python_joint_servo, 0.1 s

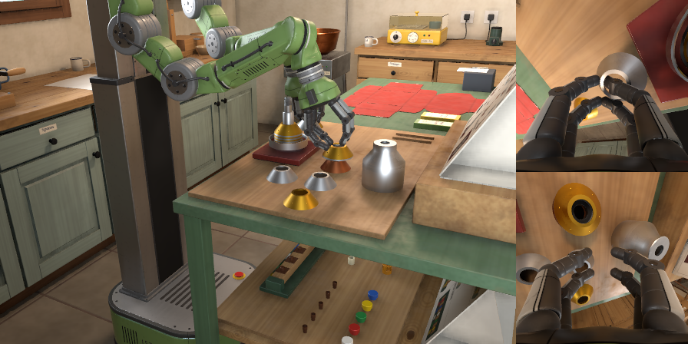R joints -9 0 37 79 140 116 145, 590 -119 110, 38 4 -92, 92 8 38, 26, tips 18 -21 146, 18 21 146, -18 21 147, -18 -20 146. L joints -24 -43 77 69 118 124 -147, 416 139 73, 18 27 -95, -53 -79 -32, 0, tips 19 5 146, 18 -10 146, -18 -5 146, -18 5 145. Torso joints 730. Base. Camera 974 -1160 481, -46 80 -38, 87 49 -3
right.servo_j([-0.160, 0.002, 0.653, 1.386, 2.445, 2.027, 2.530])
right.gripper.move(0.026)
right.move_thumb(0.018, -0.021, 0.146)
right.move_index(0.018, 0.021, 0.146)
right.move_middle(-0.018, 0.021, 0.147)
right.move_ring(-0.018, -0.020, 0.146)
left.servo_j([-0.412, -0.743, 1.346, 1.207, 2.061, 2.160, -2.570])
left.gripper.move(0.000)
left.move_thumb(0.019, 0.005, 0.146)
left.move_index(0.018, -0.010, 0.146)
left.move_middle(-0.018, -0.005, 0.146)
left.move_ring(-0.018, 0.005, 0.145)
torso.move(0.730)
base.move(0.000, 0.000, 0.000)

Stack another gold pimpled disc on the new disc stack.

right.servo_j([-0.027, -0.004, 0.643, 1.372, 2.459, 2.033, 2.497])
right.move_thumb(0.018, -0.022, 0.147)
right.move_index(0.018, 0.021, 0.147)
left.servo_j([-0.457, -0.500, 1.312, 1.014, 2.049, 2.147, -2.601])
left.move_thumb(0.019, -0.007, 0.141)
left.move_index(0.018, 0.007, 0.139)
left.move_middle(-0.018, 0.009, 0.139)
left.move_ring(-0.018, -0.008, 0.139)
torso.move(0.731)
